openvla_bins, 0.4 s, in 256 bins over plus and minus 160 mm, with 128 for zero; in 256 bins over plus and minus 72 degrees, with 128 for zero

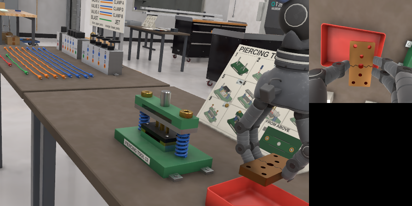R 216 109 640, -10 95 28, -65 -28 70, 49, tips 0 -35 176, 15 36 178, -15 36 178. Base. Camera 360, 10 -96 -27

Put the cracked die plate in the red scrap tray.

126 154 116 127 135 130 58 128 128 128 128 128 128 128 128 128 128 128 128
